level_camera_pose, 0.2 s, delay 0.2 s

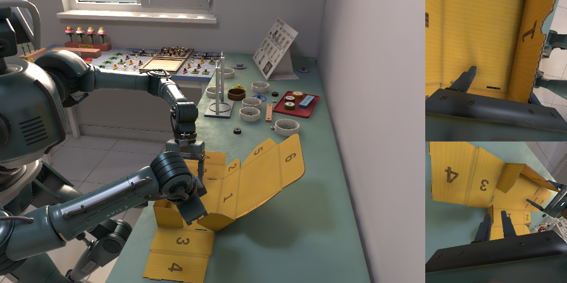R -48 538 595, 13 86 49, -48 -38 79, 23. L -87 640 841, -3 96 -27, -98 3 20, 83. Base. Camera 1415, 0 51 86, 100 0 0
R488635399513586549452462579023 L478660460497596473402503520083 B500500500

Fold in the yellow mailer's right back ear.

R494632402491578562420457543070 L477663460495596473402500519083
